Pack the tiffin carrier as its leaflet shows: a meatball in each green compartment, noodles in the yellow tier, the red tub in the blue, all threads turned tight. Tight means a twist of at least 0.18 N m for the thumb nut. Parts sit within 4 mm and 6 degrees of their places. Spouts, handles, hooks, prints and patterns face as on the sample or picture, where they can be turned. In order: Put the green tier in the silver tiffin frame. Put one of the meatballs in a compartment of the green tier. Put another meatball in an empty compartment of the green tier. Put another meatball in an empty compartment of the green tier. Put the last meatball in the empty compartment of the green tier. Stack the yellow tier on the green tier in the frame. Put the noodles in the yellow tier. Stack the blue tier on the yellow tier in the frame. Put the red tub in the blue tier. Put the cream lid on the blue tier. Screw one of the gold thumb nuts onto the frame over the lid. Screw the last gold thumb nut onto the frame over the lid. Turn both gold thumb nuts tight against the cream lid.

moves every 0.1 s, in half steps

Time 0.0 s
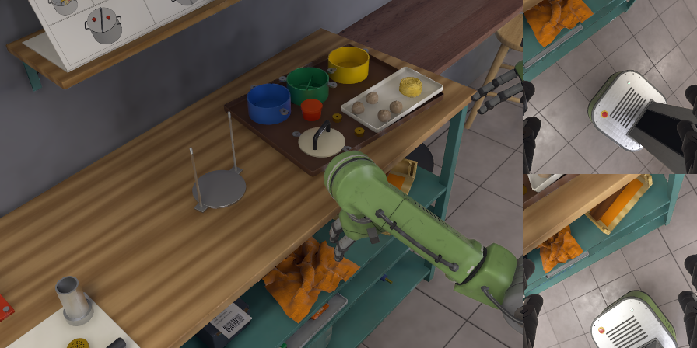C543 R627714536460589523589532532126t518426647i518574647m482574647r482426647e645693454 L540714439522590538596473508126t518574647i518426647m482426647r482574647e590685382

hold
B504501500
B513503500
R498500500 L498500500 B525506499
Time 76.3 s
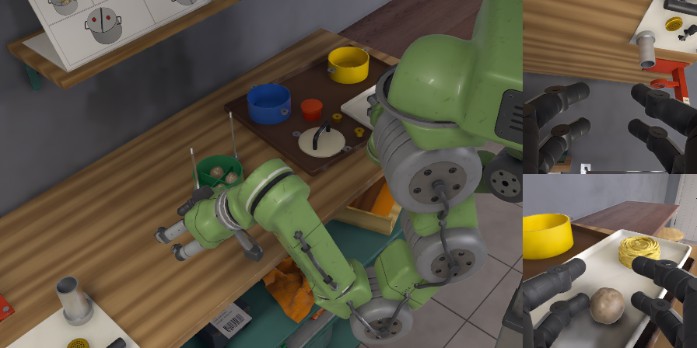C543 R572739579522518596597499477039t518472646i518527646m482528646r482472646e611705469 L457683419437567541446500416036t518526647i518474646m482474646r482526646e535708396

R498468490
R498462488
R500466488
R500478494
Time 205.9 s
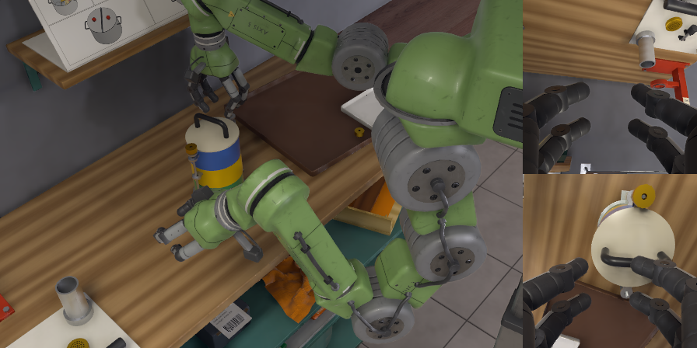C543 R471688512502600504409500540036t518474646i518526646m482526646r482474646e540652494 L457683419437567541446500416036t518526647i518474646m482474646r482526646e536707396

R586534554500446500500
R587538552500446498500
R585540552500446498500
R585540552500446500500
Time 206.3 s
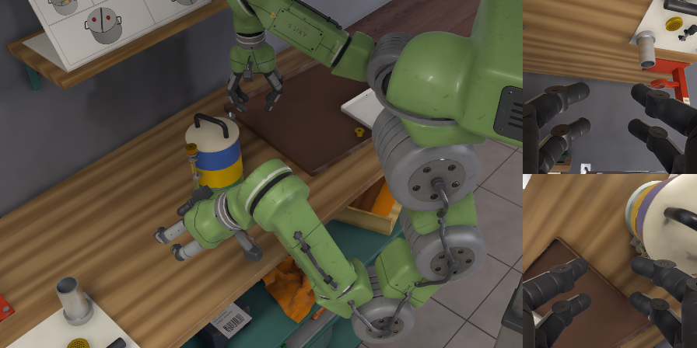C543 R488696524500600504400500502036t518474646i518526646m482526646r482474646e556660496 L457683419437567541446500416036t518526647i518474646m482474646r482526646e536707396

R584540554500446500500
R584540554500446500500e562536506
R585542552500446500500e556544504
R585540552500446500500
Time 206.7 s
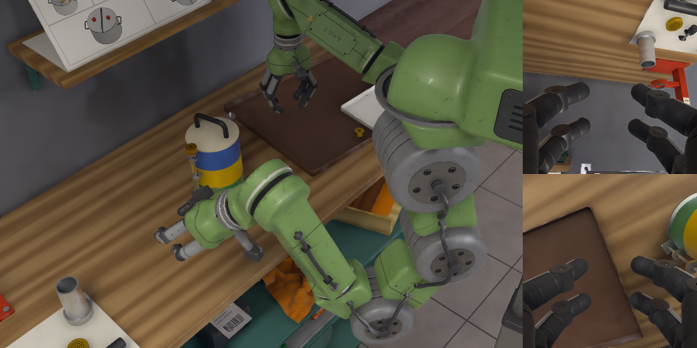C543 R506705535497600503407498463036t518474646i518526646m482526646r482474646e570668497 L457683419437567541446500416036t518526647i518474646m482474646r482526646e535708396

R585540552502446500500
R585540550502446500500
R585542550502446500500
R585540550502448502500
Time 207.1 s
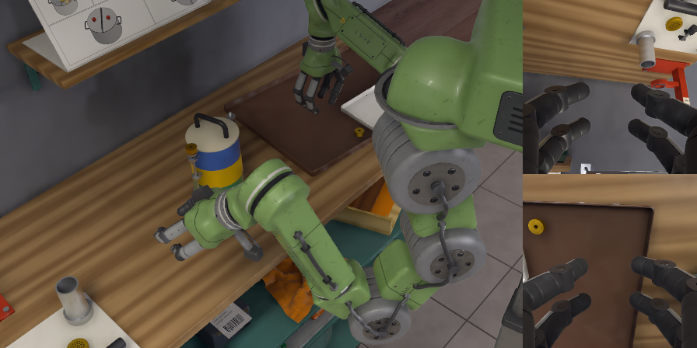C543 R524713546495600502429498429036t518474646i518526646m482526646r482474646e582673496 L457683419437567541446500416036t518526647i518474646m482474646r482526646e535708396

R583544550504448502500
R579550548504446500500
R569562540504448500500
R557572532504452500500
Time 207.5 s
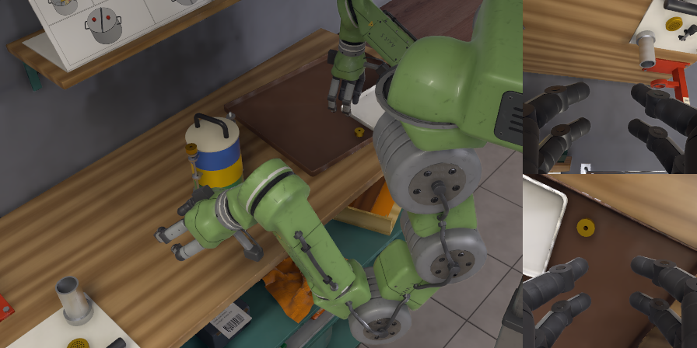C543 R540724556493600501461498408036t518474646i518526646m482526646r482474646e589677495 L457683419437567541446500416036t518526647i518474646m482474646r482526646e535708396

R537568521504466500500
R520554511502484500500
R508532502
R502512498
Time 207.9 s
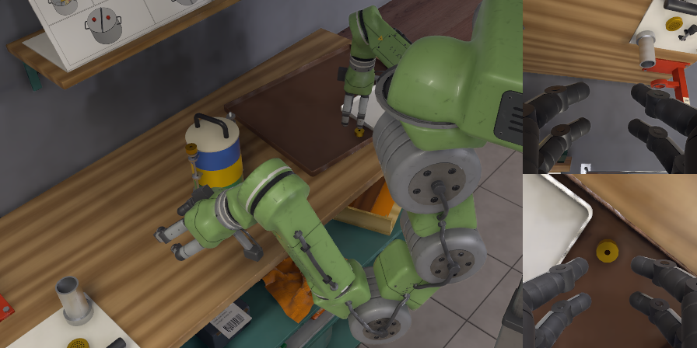C543 R545736560492600501477499403036t518474646i518526646m482526646r482474646e591682494 L457683419437567541446500416036t518526647i518474646m482474646r482526646e535708396

hold
hold
hold
hold
R500500498
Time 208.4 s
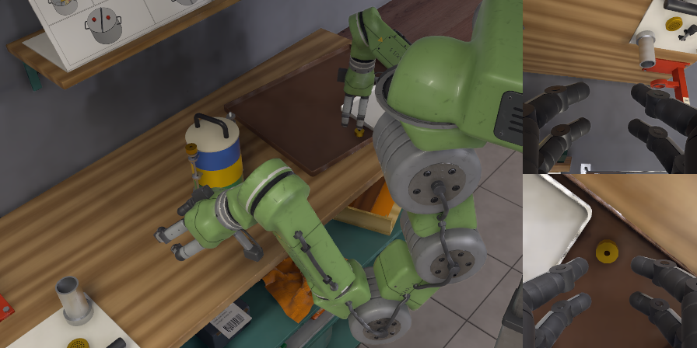C543 R545736559493600501476500403036t518474646i518526646m482526646r482474646e591682494 L457683419437567541446500416036t518526647i518474646m482474646r482526646e535708396

R498500498
hold
hold
R502500498
R502514500
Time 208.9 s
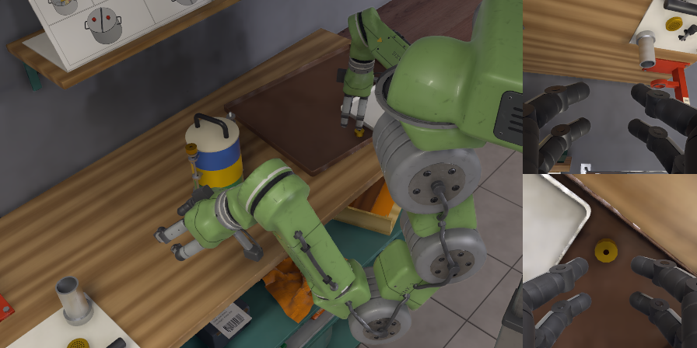C543 R544737559493600501476500403036t518474646i518526646m482526646r482474646e591682494 L457683419437567541446500416036t518526647i518474646m482474646r482526646e535708396

R502528500
R502536500
R502538498
R502532498
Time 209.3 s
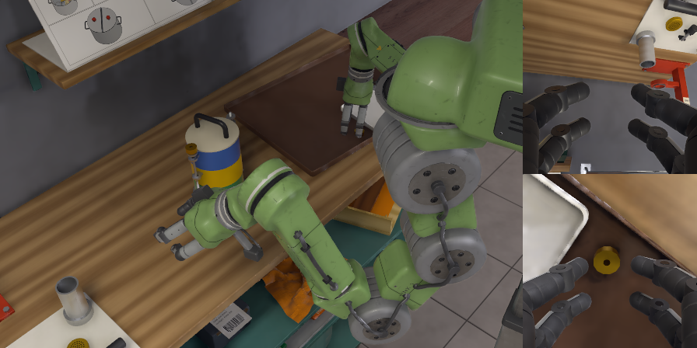C543 R544744559493600501476499403036t518474646i518526646m482526646r482474646e591685494 L457683419437567541446500416036t518526647i518474646m482474646r482526646e535708396

R502520498e502520498
R502508500e500516498
hold
hold
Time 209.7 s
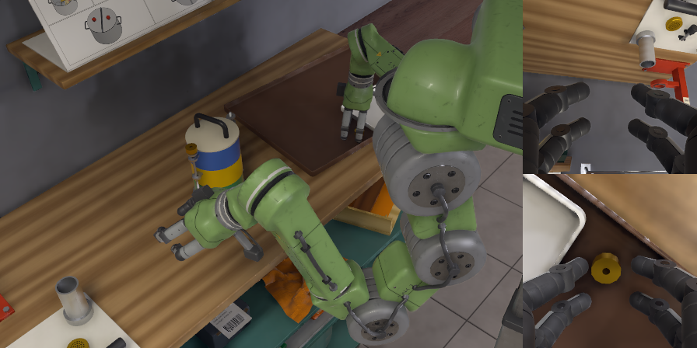C543 R544747559493600501476500403036t518474646i518526646m482526646r482474646e591688494 L457683419437567541446500416036t518526647i518474646m482474646r482526646e534708396

R500500498500498500500
hold
hold
Rt500502500i500498500m500498500r500502500
Rt500508500i500492500m500492500r500508500
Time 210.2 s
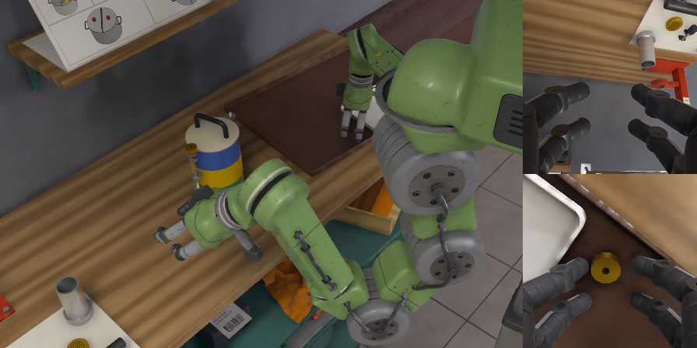C543 R544747559493600501477500403034t518475646i518526646m482525646r482475646e591688494 L457683419437567541446500416036t518526647i518474646m482474646r482526646e534708396

Rt500512500i500489500m500489500r500511500
Rt500505500i500495500m500495500r500505500
Rt500504498i500494498m500494498r500506498
Rt500506497i500489496m500491496r500509496
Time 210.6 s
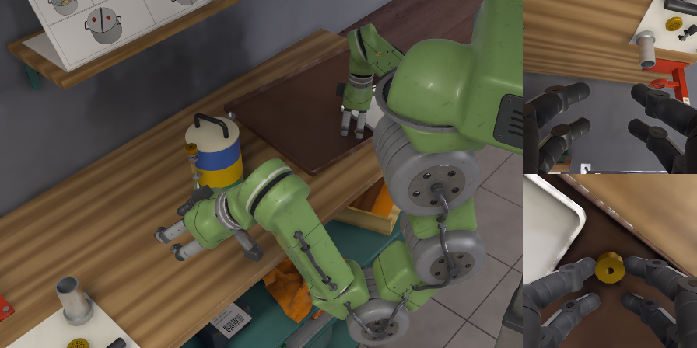C543 R544747559493600501477500403021t518482646i518519646m482516646r482483645e591688494 L457683419437567541446500416036t518526647i518474646m482474646r482526646e534708396

R502496500t500508497i500487496m500489496r500511496
R498482498i500488496
R490464496t500509497i500488496m500495499r500505499
R470446487
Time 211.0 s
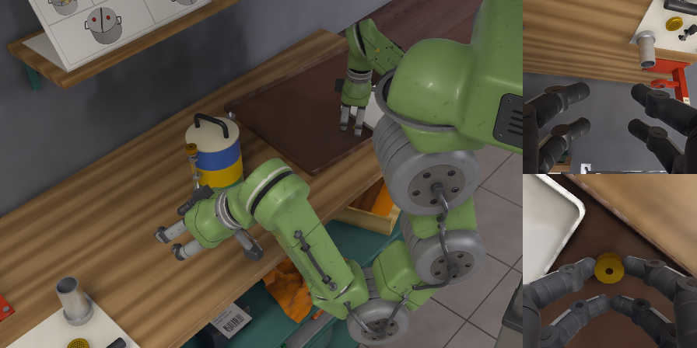C543 R543742559493600501477500403020t518482646i518518646m482507643r482493643e590687494 L457683419437567541446500416036t518526647i518474646m482474646r482526646e534708396

R451438481
R431438474
R423440470
R419442468
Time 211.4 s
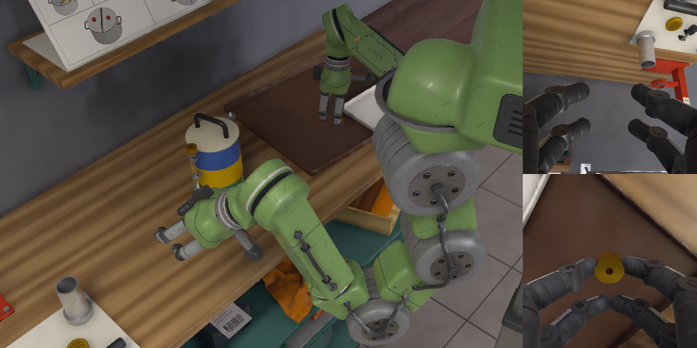C543 R528729553493600502477500403019t518482646i518518646m482507643r482493643e585682496 L457683419437567540446500416036t518526647i518474646m482474646r482526646e534708396

R421442468
R421444468
R421442470
R421442470500498502500
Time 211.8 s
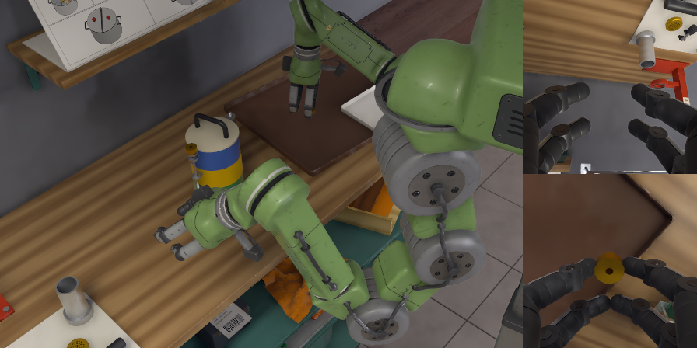C543 R510717547493600502477500403019t518482646i518518646m482507643r482493643e575676500 L457683419437567541446500416036t518526647i518474646m482474646r482526646e534708396

R421444468
R421444468
R421442470
R421442470
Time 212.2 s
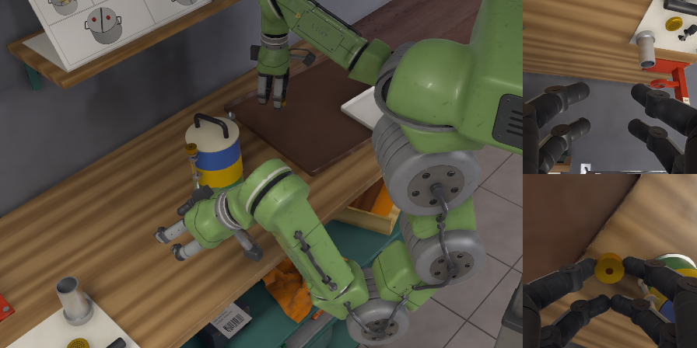C543 R495707541493600502478500403019t518482646i518518646m482507643r482493643e562668502 L457683419437567540446500416036t518526647i518474646m482474646r482526646e534708396

R421444470
R421444468
R421450468
R421474468
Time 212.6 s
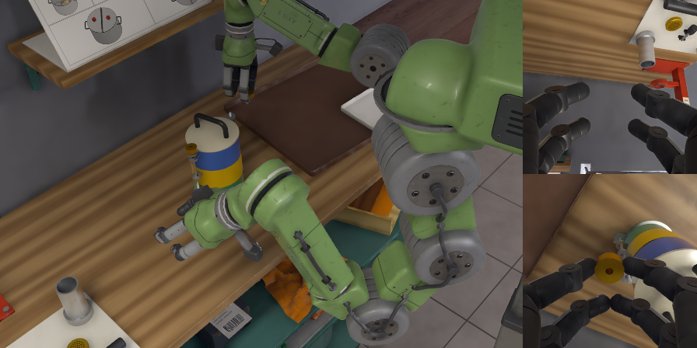C543 R475695533493600501478500403019t518482646i518518646m482507643r482493643e548658503 L457683419437567540446500416036t518526647i518474646m482474646r482526646e534708396

R429500472500498502500
R454522483e468498497
R482530493e490510498
R500524498
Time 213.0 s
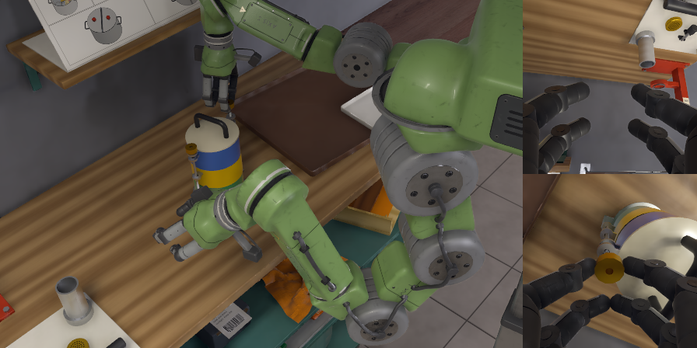C543 R466700530493600501478500402019t518482646i518518646m482507643r482493643e541657502 L457683419437567541446500416036t518526647i518474646m482474646r482526646e534708396

hold
hold
hold
hold
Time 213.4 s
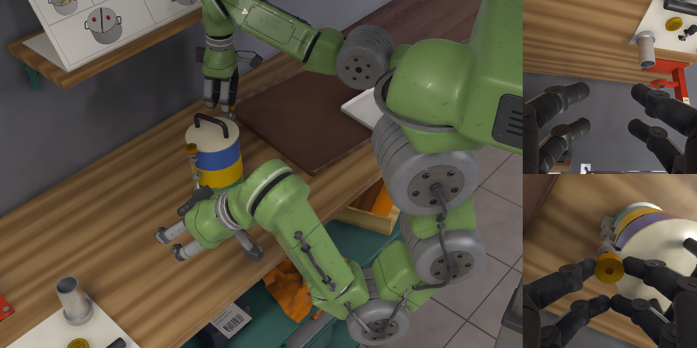C543 R467700530492600501478500402019t518482646i518518646m482507643r482493643e541658502 L457683419437567541446500416036t518526647i518474646m482474646r482526646e534708396

hold
hold
R504498502
hold
hold
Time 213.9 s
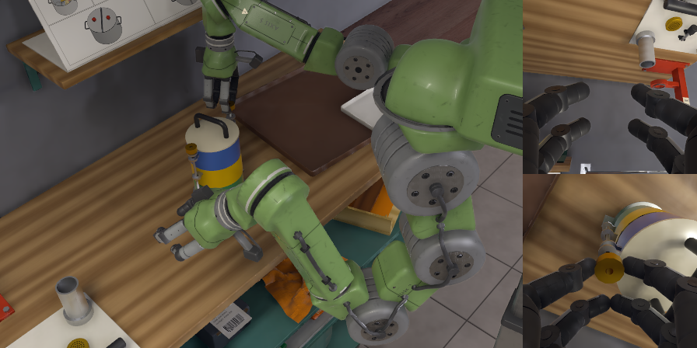C543 R467700530492600501478500402019t518482646i518518646m482507643r482493643e541658502 L457683419437567541446500416036t518526647i518474646m482474646r482526646e534708396

hold
R504504500
R506508500
R508508500
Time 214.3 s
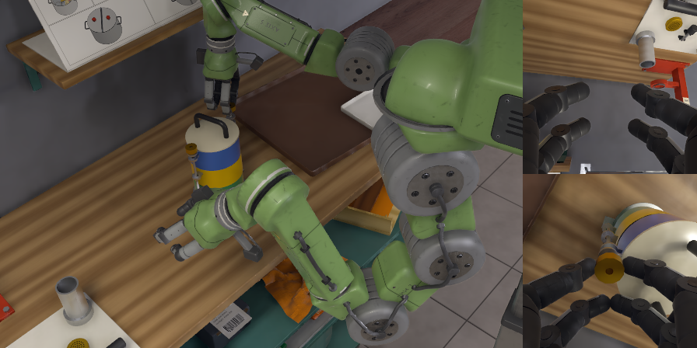C543 R467701530492600501478500402019t518482646i518518646m482507643r482493643e541659502 L457683419437567541446500416036t518526647i518474646m482474646r482526646e534708396

R506506500
R504506500
R502506498
R502508498
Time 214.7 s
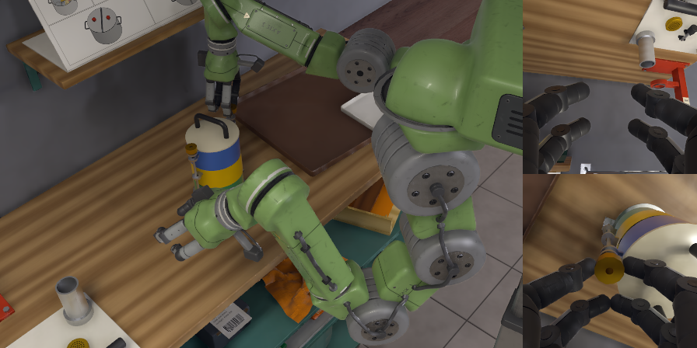C543 R467703530492600501478500402019t518482646i518518646m482507643r482493643e542660502 L457683419437567541446500416036t518526647i518474646m482474646r482526646e534708396

R502510498
R502510500
hold
hold
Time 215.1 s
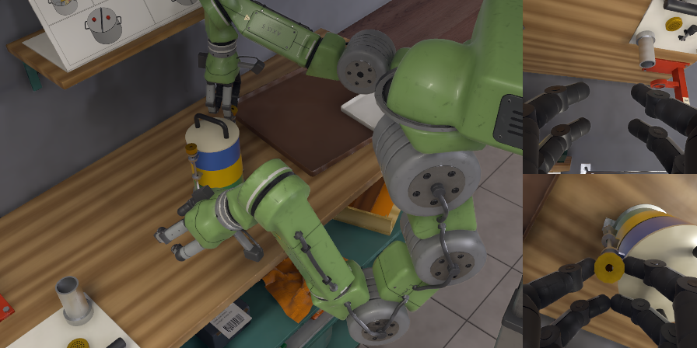C543 R467704530492600502479500402019t518482646i518518646m482507643r482493643e542661502 L457683419437567541446500416036t518526647i518474646m482474646r482526646e534708396

hold
hold
R506500500500526500500
R508500504500554500500
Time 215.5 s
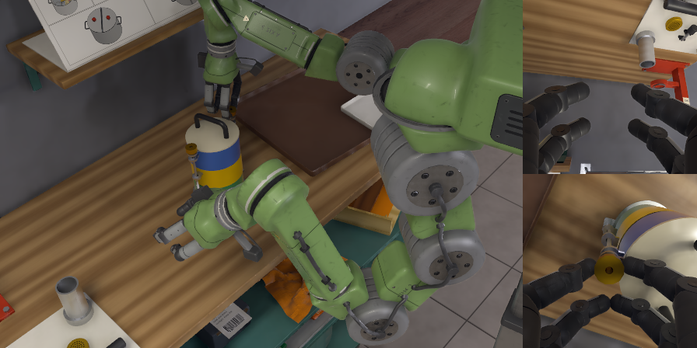C543 R467704531493600502467500406019t518482646i518518646m482507643r482493643e542661502 L457683419437567541446500416036t518526647i518474646m482474646r482526646e534708396

R510500506500578500500
R510500506500596500500
R512498506500602500500
R514498504500604500500
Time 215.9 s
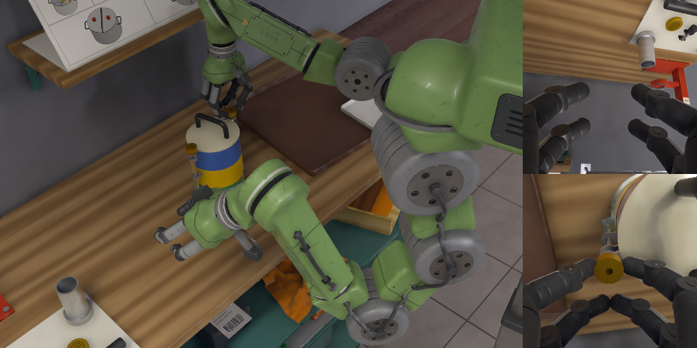C543 R469704533496600507415500448019t518482646i518518646m482507643r482493643e541664502 L457683419437567541446500416036t518526647i518474646m482474646r482526646e534708396

R514496502500604500500
R514496500500604500500
R512498496500604500500e494496502
R512498494500604500500e496486502
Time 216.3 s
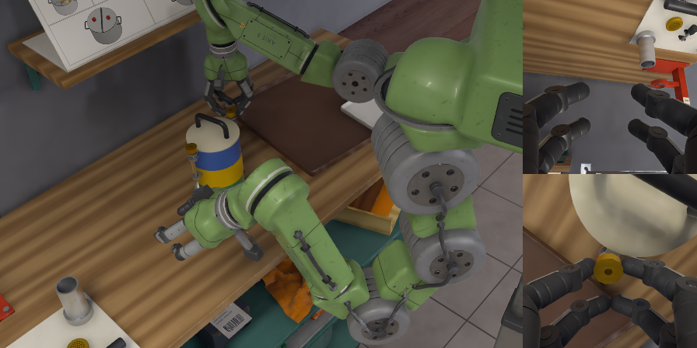C543 R472704533502600508402500522019t518482646i518517646m482507643r482493643e540665502 L457683419437567541446500416036t518526647i518474646m482474646r482526646e534708396

R512496492500604500500e498484500
R510496490500604502500e498488502
R508498488500604502500e496496502
R508498488500602500500
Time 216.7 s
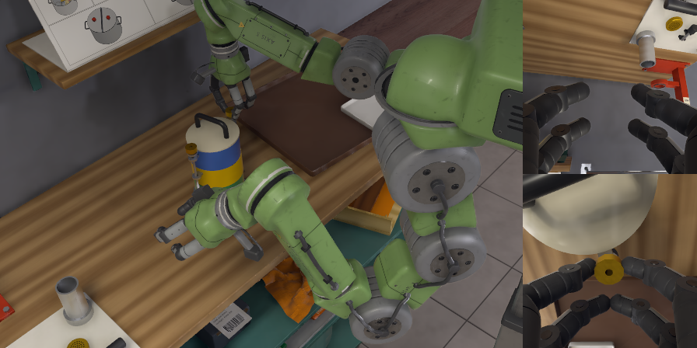C543 R474704532506600505444500583019t518482646i518518646m482507643r482493643e540664502 L457683419437567541446500416036t518526647i518474646m482474646r482526646e535708396

R504496488500588500500
R502496490500568500500
R502496492498538500500
R500496496
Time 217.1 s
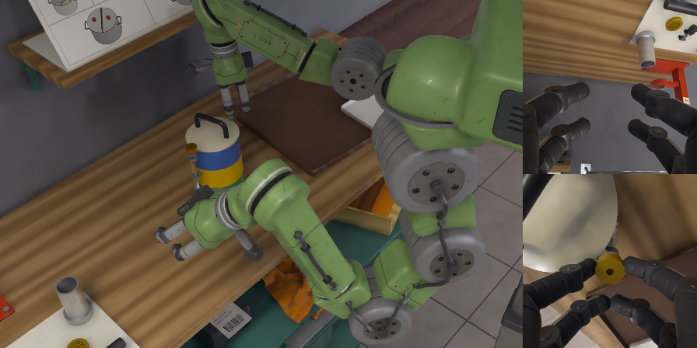C543 R475704530508600501482500598019t518483646i518518646m482507643r482493643e539664503 L457683419437567541446500416036t518526647i518474646m482474646r482526646e535708396

R500496498500502502500
hold
hold
Rt501506498i499490497
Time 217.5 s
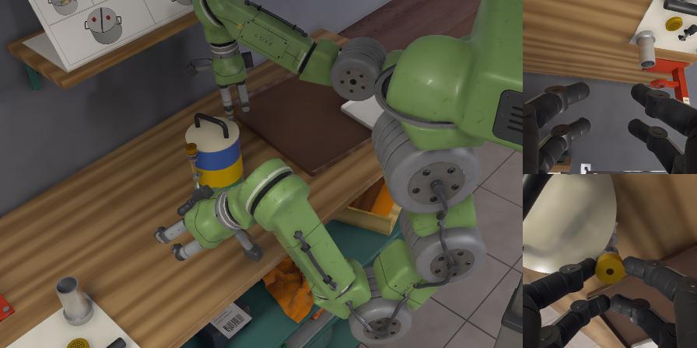C543 R475704530507600501483500599019t518483646i518518646m482507643r482493643e539665503 L457683419437567541446500416036t518526647i518474646m482474646r482526646e535708396

Rt500502499i500497499m500499500r500501500
Rt500499500i500501500m500501500r500499500
Rt500499500i500501500m500502500r500498500
Rt500498500i500501500m500503500r500497500
Rt500497500i500502500m500503500r500497500
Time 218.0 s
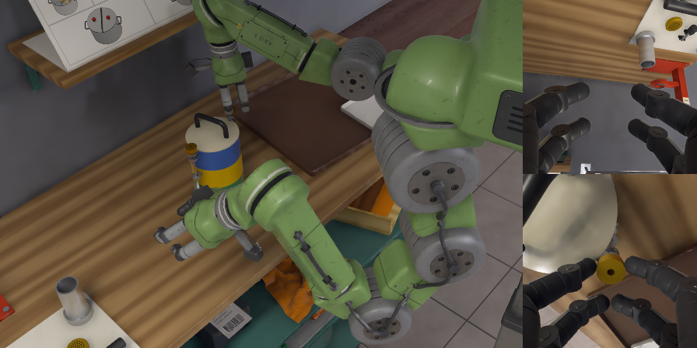C543 R474704530507600501482500598023t518481646i518521647m482509643r482491643e539665503 L457683419437567541446500416036t518526647i518474646m482474646r482526646e535708396

Rt500494500i500505500m500509501r500491501
Ri500506499m500512502r500488502
Ri500504500m500512503r500488503
R504500500i500501500m500509502r500491502
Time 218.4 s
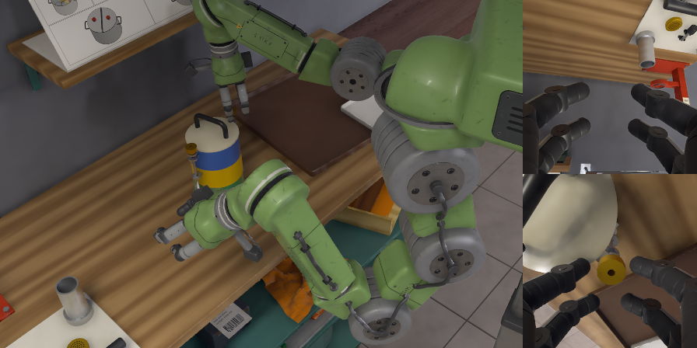C543 R474704530507600501482500598034t518475646i518526646m482519645r482481645e539665503 L457683419437567541446500416036t518526647i518474646m482474646r482526646e535708396

R504498500500496500500m500505502r500495502
R504494502500472500500m500503501r500497501
R502488506500446500500
R500488510500418500500
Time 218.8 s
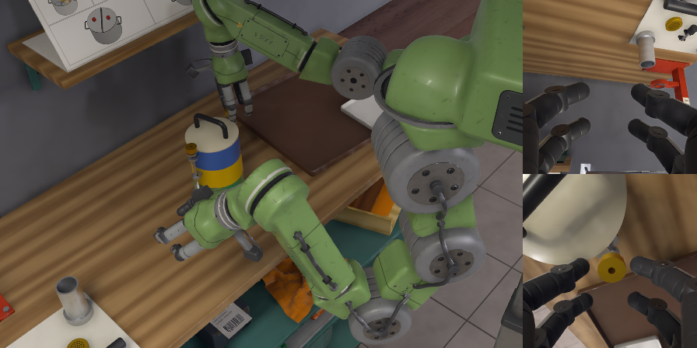C543 R474703531507600503463500593034t518475646i518526646m482524646r482476646e539663503 L457683419437567541446500416036t518526647i518474646m482474646r482526646e535708396

R498490512500400500500
R496494510500392500500
R492498508500392500500e506486498
R490498506500392500500
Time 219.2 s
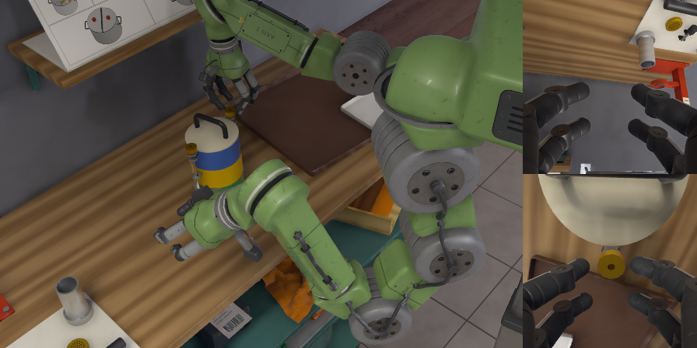C543 R473702533503600507409500541034t518475646i518526646m482525646r482475646e540661502 L457683419437567541446500416036t518526647i518474646m482474646r482526646e535708396

R488498504500390502500
R488500500500390502500
R488500496500392500500
R490498494500392500500
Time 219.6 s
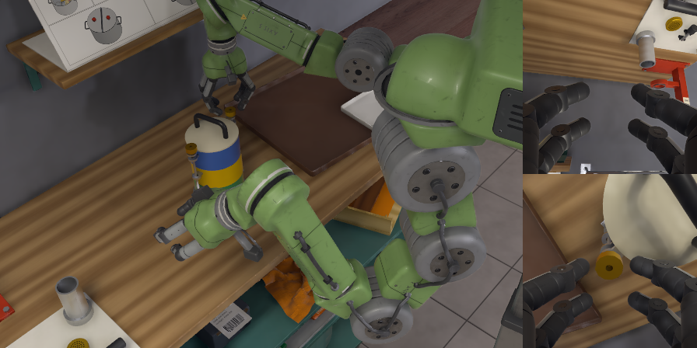C543 R469702533497600507407500463034t518475646i518526646m482525646r482475646e541659502 L457683419437567541446500416036t518526647i518474646m482474646r482526646e536707396

R490498492500390500500
R492498490500390502500
R494496486500390502500
R500498486500390500500
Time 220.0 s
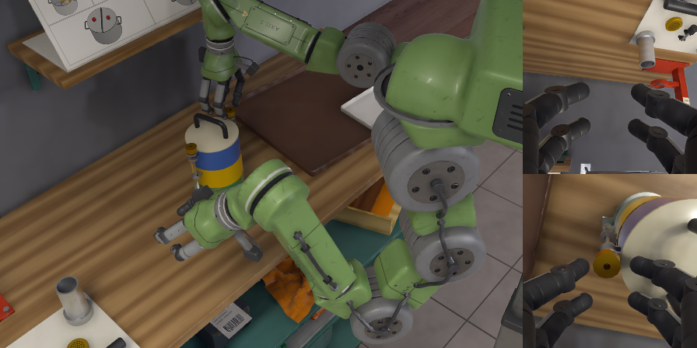C543 R467702531493600502463500407034t518475646i518526646m482525646r482475646e542656502 L457683419437567541446500416036t518526647i518474646m482474646r482526646e536707396

R502498484500390500500e500498500
R504498486500392502500e498508502
R506498486500390500500e498502502
R510500486500390500500e498494502
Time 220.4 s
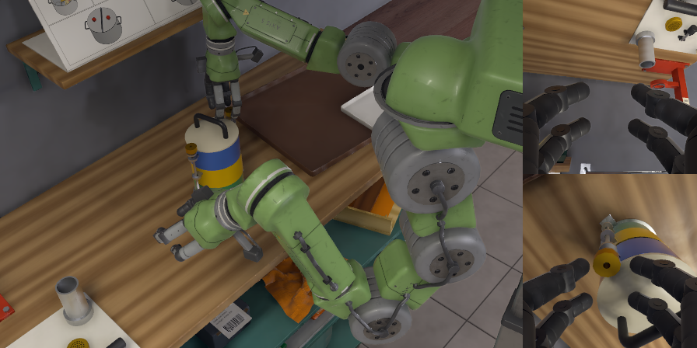C543 R467702527493600497541500409034t518475646i518526646m482525646r482475646e542656502 L457683419437567541446500416036t518526647i518474646m482474646r482526646e535708396

R512500486500390500500e498496502
R514500490500390500500e498498502
R514498492500390500500e498494502
R516498496500390500500e498494502
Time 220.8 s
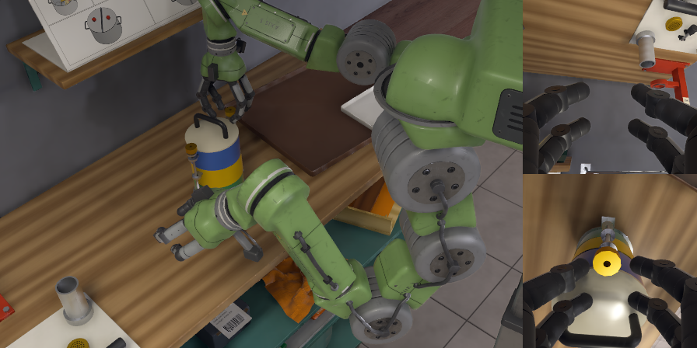C543 R469702525497600493591500458034t518475646i518526646m482525646r482475646e542655502 L457683419437567541446500416036t518526647i518474646m482474646r482526646e535707396

R518498499500390500500e498498502
R518498503500390500500e498496502
R518500505500390500500
R516504506500390500500e498500500
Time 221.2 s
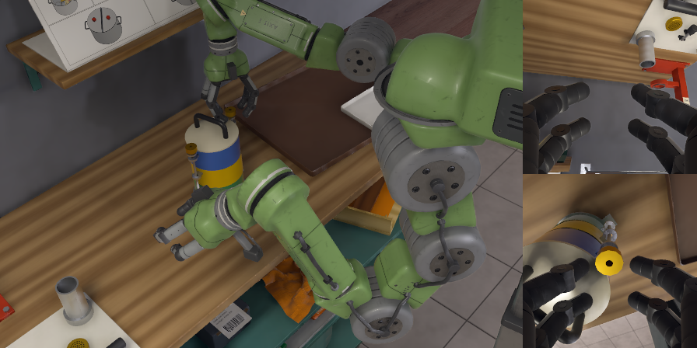C543 R473702526504600494589500545034t518475646i518526646m482525646r482475646e542653502 L457683419437567541446500416036t518526647i518474646m482474646r482526646e536707396

R514506508500394500500e496512502
R510510508500408500500e498508502
R508512508500428500500
R506508504500458500500
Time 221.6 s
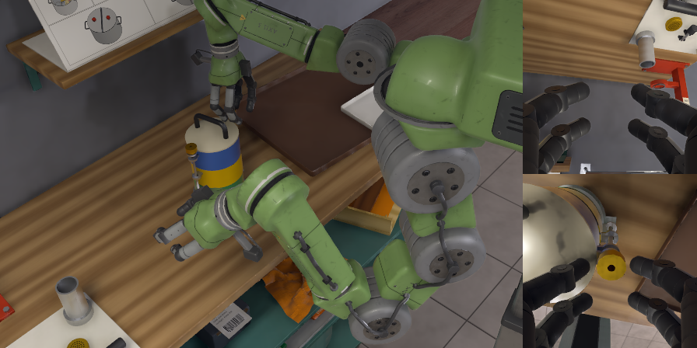C543 R475704527507600497542500591033t518476646i518526646m482525646r482475646e542654502 L457683419437567541446500416036t518526647i518474646m482474646r482526646e535708396

R506504502
Rt501498501
hold
Rt501497502
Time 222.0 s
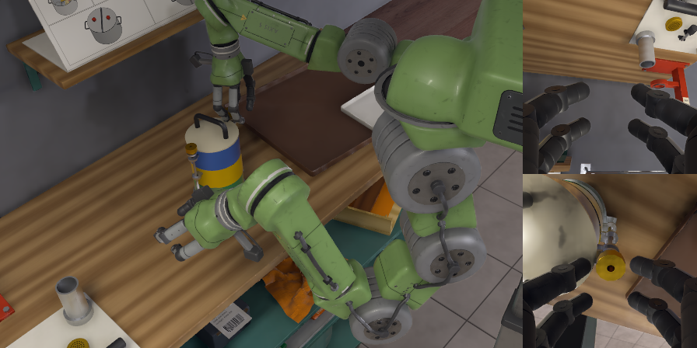C543 R475704528507600498535500594033t519477646i518526646m482525646r482475646e542654502 L457683419437567541446500416036t518526647i518474646m482474646r482526646e535708396

Rt500497502
Rt500496502
Rt500498501
Rt500504500i500494500m500494500r500506500
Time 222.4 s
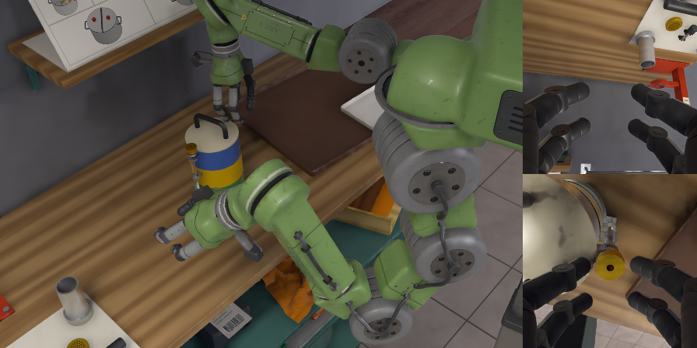C543 R475704528507600498535500594033t519476647i518525646m482525646r482475646e542654502 L457683419437567541446500416036t518526647i518474646m482474646r482526646e535708396

Rt500505500i500489500m500489500r500511500
Rt500505500i500489500
Rt500504500i500495500m500495500r500505500
Rt500504500i500501500m500497500r500503500
Rt500503499i500494498m500496499r500503499
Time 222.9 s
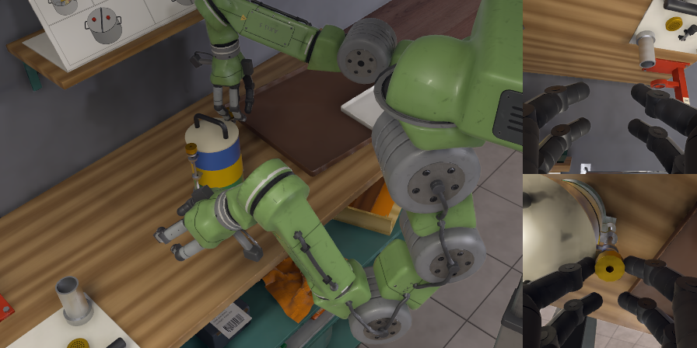C543 R475704528507600498535500594021t519482647i518519647m482515647r482485647e542654502 L457683419437567541446500416036t518526647i518474646m482474646r482526646e535708396

Rt500506498i500488496m500491497r500508497
Rt500508497i500483494m500488495r500512495
R502500498498518500500
R500500494498544500500t500509497i500483494m500493497r500507497
